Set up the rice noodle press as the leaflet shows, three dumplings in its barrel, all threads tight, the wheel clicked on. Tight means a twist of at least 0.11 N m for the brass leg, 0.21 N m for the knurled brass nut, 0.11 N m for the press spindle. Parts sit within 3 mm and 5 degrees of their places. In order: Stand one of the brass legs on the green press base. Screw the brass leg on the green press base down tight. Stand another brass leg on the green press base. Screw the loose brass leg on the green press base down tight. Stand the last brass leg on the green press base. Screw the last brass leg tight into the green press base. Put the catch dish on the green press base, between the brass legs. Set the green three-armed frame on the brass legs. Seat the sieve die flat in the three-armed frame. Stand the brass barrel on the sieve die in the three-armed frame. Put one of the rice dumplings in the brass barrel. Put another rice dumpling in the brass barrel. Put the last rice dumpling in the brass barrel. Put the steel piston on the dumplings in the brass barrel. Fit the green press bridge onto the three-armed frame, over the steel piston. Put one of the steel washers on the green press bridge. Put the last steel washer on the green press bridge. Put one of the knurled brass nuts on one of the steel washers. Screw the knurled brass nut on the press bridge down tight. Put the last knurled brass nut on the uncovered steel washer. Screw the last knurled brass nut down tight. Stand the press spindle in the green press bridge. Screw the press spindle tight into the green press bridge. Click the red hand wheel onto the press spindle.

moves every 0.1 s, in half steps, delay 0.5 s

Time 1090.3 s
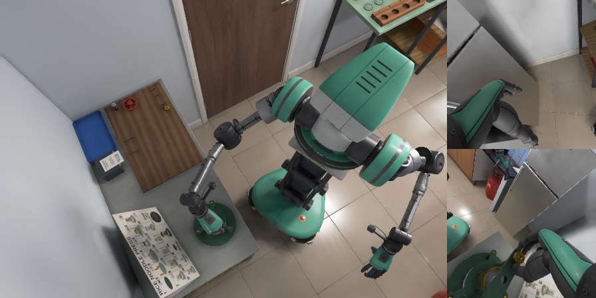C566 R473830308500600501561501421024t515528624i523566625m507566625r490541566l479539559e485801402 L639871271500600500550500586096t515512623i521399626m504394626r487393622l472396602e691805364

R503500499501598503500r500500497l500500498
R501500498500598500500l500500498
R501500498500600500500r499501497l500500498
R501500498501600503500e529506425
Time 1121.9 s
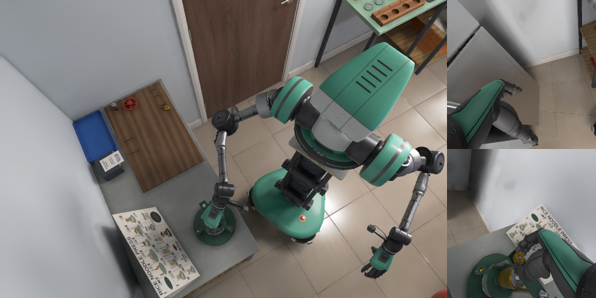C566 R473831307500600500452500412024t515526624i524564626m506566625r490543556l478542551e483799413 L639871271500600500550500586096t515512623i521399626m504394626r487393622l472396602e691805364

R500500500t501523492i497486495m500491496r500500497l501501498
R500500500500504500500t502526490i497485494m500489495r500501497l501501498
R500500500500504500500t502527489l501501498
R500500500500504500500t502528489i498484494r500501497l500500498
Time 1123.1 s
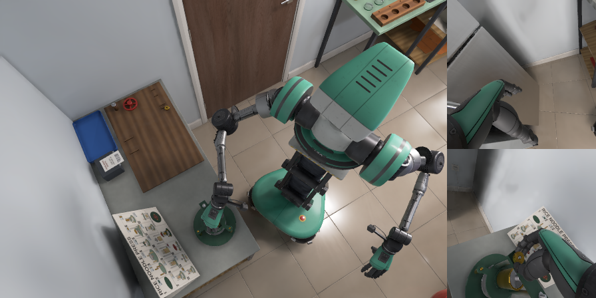C566 R473831308500600500448500415018t513530624i525562625m507564625r490542556l479541551e483800413 L639871271500600500550500586096t515512623i521399626m504394626r487393622l472396602e691805364

Rt508526490i497486495m499487494
R497500501500504500500t509529488i497485494m499485493
Rt510532487i497484494m499484493
hold
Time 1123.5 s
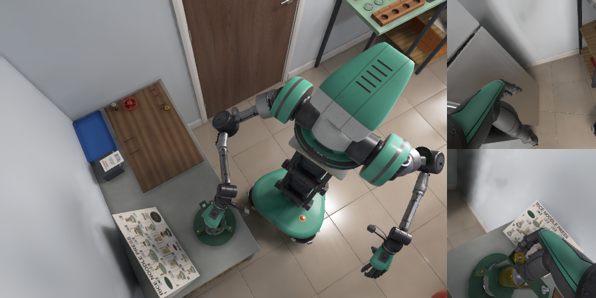C566 R473831307500600499436500423018t511530624i524561625m506565625r490543556l478542551e484801411 L639871271500600500550500586096t515512623i521399626m504394626r487393622l472396602e691805364

hold
R497500501500510500500t510532486
R497498501500516500500
R497500501500518500500
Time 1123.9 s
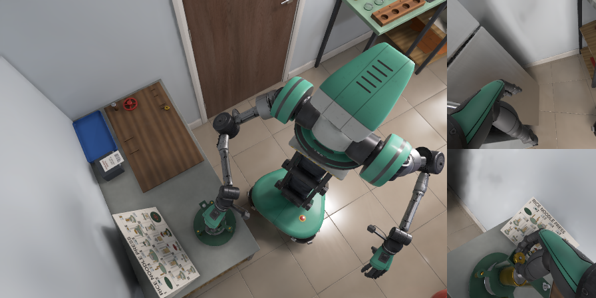C566 R473831307500600500432500427018t511530624i524561625m506564625r490543556l478542551e484801410 L639871271500600500550500586096t515512623i521399626m504394626r487393622l472396602e691805364

R497500501500520500500
R497498501500520500500
R497500501502518501500i496483493
R497500503502512501500
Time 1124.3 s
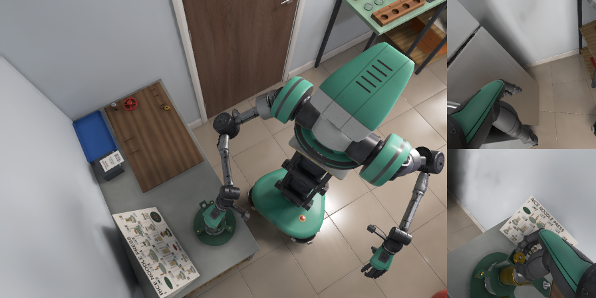C566 R473831307500600500428500431017t512531624i524561625m505564624r490543556l478542551e484801409 L639871271500600500550500586096t515512623i521399626m504394626r487393622l472396602e691805364

Rt512532486
hold
hold
hold
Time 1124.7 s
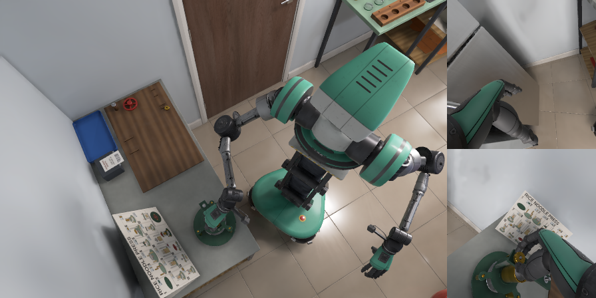C566 R473831307500600500419500441017t511531623i524561625m505564624r490543556l478542551e485802406 L639871271500600500550500586096t515512623i521399626m504394626r487393622l472396602e691805364

R497500503500482500500e492490514
R497500503500466500500t509525491i497487495m500488495
R497498503500474500500t502509498i499495499m500496499
R497500501500488500500t498500500i501500500m500501500
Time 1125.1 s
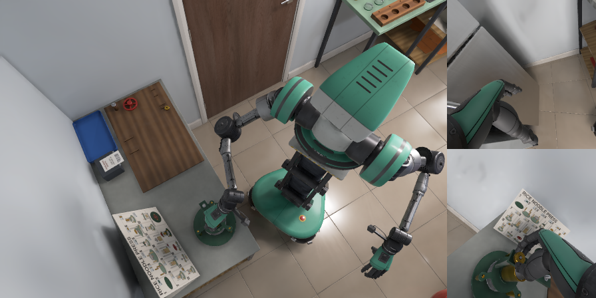C566 R473831307500600500418500442017t512531624i524561625m505564625r490543556l478542551e486802405 L639871271500600500550500586096t515512623i521399626m504394626r487393622l472396602e691805364

R497500501500494500500t497499500i500501500m500502500
R499500502500490500500t498499500m500503500
R500500500501462498500t498499499i499502499m500503500
R499500502501432498500t499495499i499506499m500506500r500499501l500499501
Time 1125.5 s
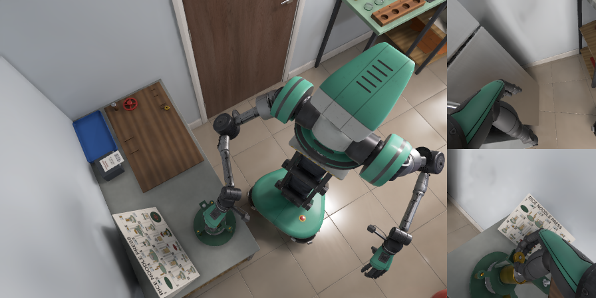C566 R473831307500600500429500430018t515530624i524562626m505564625r490543556l478542551e484801409 L639871271500600500550500586096t515512623i521399626m504394626r487393622l472396602e691805364

R497498501498420499500t501494499i499508499m501506500r500499502l500500503
R497498501498422499500t503502501i499498501m502498501r500497510l501497508
R500496500498452499500i500497501m501496501
R501498498t502504501r500499507
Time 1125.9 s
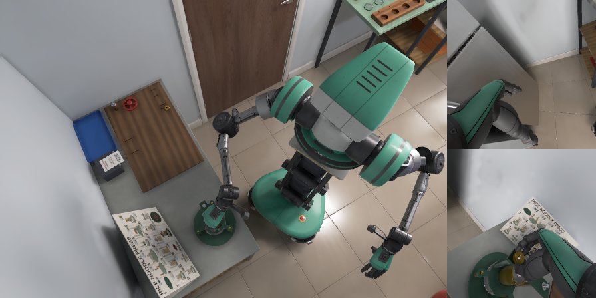C566 R473831307500600501439500420023t513527624i525564626m505567625r490543556l478542551e483800411 L639871271500600500550500586096t515512623i521399626m504394626r487393622l472396602e691805364

R501500498498500499500t500505500m500494500l500500502
Rt500505500m500494500
R500498500500504500500t500501500m500494500
R500498500500504500500t501506499i499495499m500497499
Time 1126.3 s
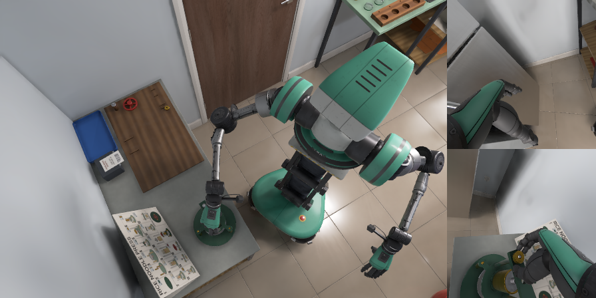C566 R473831308500600501485500401027t515526624i524567626m506568626r490540564l479539558e481797415 L638871271500600500550500586096t515512623i521399626m504394626r487393622l472396602e691805364

R500500500500504500500t502519494i498489497m500491496r500500498l500501498
R502500501500504500500t503531488i498484495m499486493r500500497l501500497
R502498501500510500500t504534485i498483494m499484492l501500497
R501498498500518500500t505534485i497482494m499483492r500500497l501501497
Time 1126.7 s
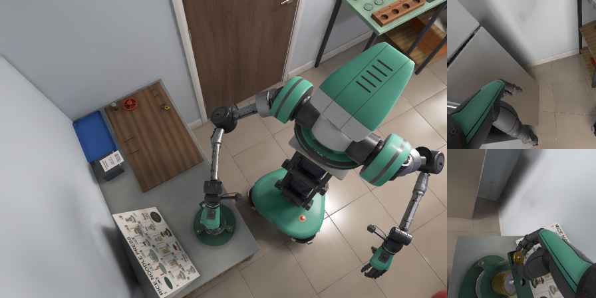C566 R473831308500600500484500401022t515528625i524566626m506564626r490540566l479539560e482797415 L639871271500600500550500586096t515512623i521399626m504394626r487393622l472396602e691805364

R501498498500520500500r500500497l501501497
R503498499500520500500
R501498498500520500500r500500497l500500498
R500498500500520500500
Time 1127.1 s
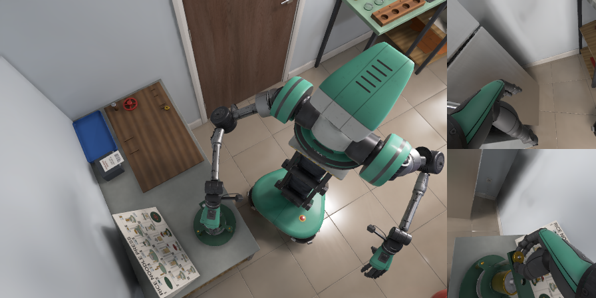C566 R473831308500600500479500402018t514531624i524564626m506562625r490540563l479539557e482798415 L638871271500600500550500586096t515512623i521399626m504394626r487393622l472396602e691805364

R500498500500522500500t509533485r500501497l500500498
R500498500502520501500
R500498500500512500500
Rt512533486i498484494r500501498l500501499
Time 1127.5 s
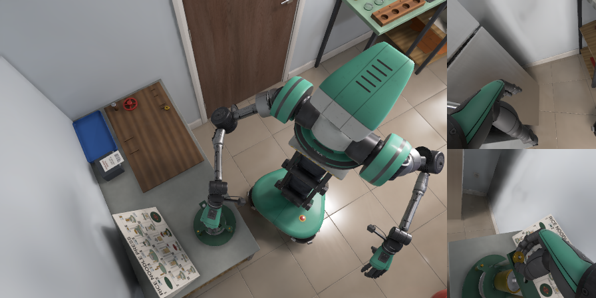C566 R473831308500600500465500406017t511531624i523563625m506562625r490540560l479540554e482799414 L639871271500600500550500586096t515512623i521399626m504394626r487393622l472396602e691805364

R499498502500502500500
Rt514534485r500501499l500501499
R500498500
Rm499483491r499502499l500501499
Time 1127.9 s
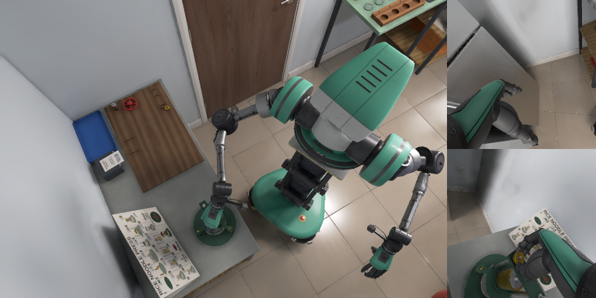C566 R473831307500600500453500412017t509531624i523562625m506562626r490541558l479540552e483799413 L639871271500600500550500586096t515512623i521399626m504394626r487393622l472396602e691805364

R500498500500508500500
R500498500500516500500
R500498500500518500500t514534485i496484494m500484492e499498491
R503498497500518500500t514534485i496483493m501487494
R503498497502520501500
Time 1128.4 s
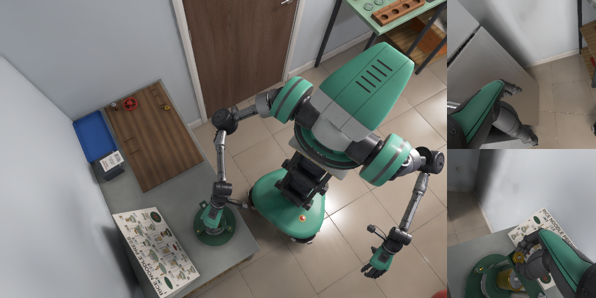C566 R473831308500600500453500412017t510531624i525562625m506562625r490542556l478541551e483799414 L638871271500600500550500586096t515512623i521399626m504394626r487393622l472396602e691805364

R503498497502518501500t514533485i495481492m501489495
R504498495500512500500
hold
Rt516533485
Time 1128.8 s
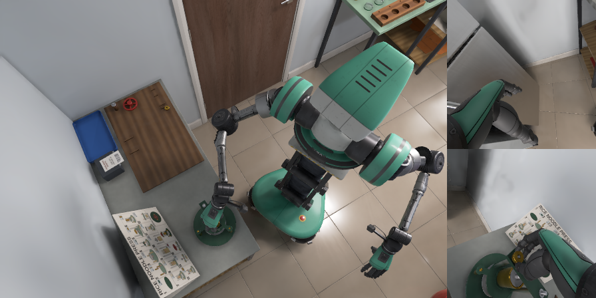C566 R472831308500600500443500418014t511531624i525563626m504558624r490543555l478542551e483800412 L638871271500600500550500586096t515512623i521399626m504394626r487393622l472396602e691805364

R505498498500502500500
hold
hold
hold
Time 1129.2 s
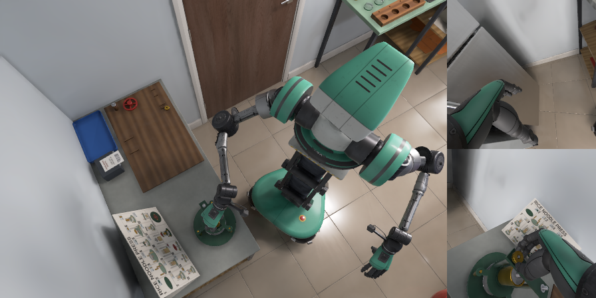C566 R472831308500600500436500423015t510531624i525564625m505559624r490543555l478542551e483800411 L638871271500600500550500586096t515512623i521399626m504394626r487393622l472396602e691805364

Rt517534484i496479492
R504498495500494500500
R504498495500476500500
R506498496500468500500t511521493i497487496m500494498
R506498496500478500500t500504499i499498499m500499500
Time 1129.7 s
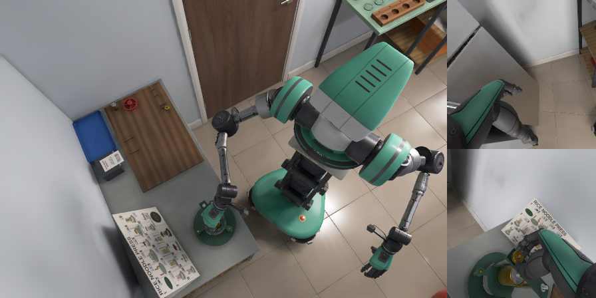C566 R472831308500600500435500424015t511532624i524564625m505559624r490543555l478542551e483800411 L638871271500600500550500586096t515512623i521399626m504394626r487393622l472396602e691805364

R506498496501490498500t497500500i500500499m500502500
R506498496501494498500t497499500i500501500m500502500
Rt499499500i500501500m500503500
R505498498498498499500t500498499i500502500m500503500
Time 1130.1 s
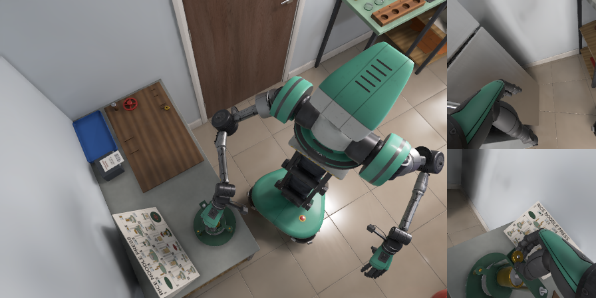C566 R472831308499600500447500415015t514531624i524565626m505558624r490543555l478542551e483799413 L638871271500600500550500586096t515512623i521399626m504394626r487393622l472396602e691805364

Rt501493499i500506499m501509500r500498502l500499502
R503500499500498500500t503492500i500506500m501511500r500499504l500499503
Rt503494500i499503500m502510500r500498507l501498506
Rt502498501m501504501l501499503
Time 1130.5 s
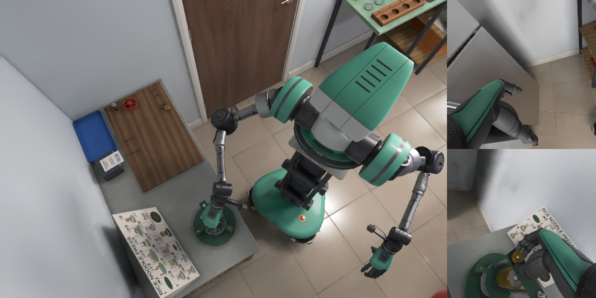C566 R472831308500600501452501412020t511529624i525566626m504560624r490543555l478542551e482799413 L638871271500600500550500586096t515512623i521399626m504394626r487393622l472396602e691805364

R500500500t501501500m501499501r500500504l501498504
Rr500500502l501499503
Rt501501500r500500502
Rr500500502l500500502
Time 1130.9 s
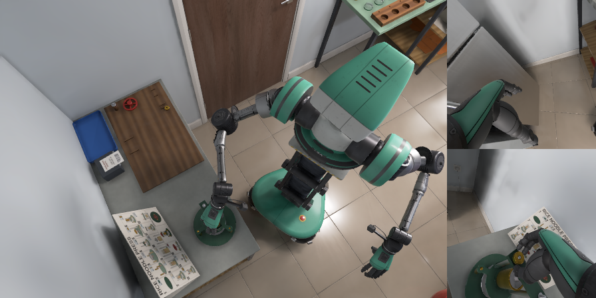C566 R473831307500600500453500412036t513521624i524572625m506572624r490542559l478541554e482799413 L639871271500600500550500586096t515512623i521399626m504394626r487393622l472396602e691805364

Rr500500502
Rr500499501
Rr500499501
hold
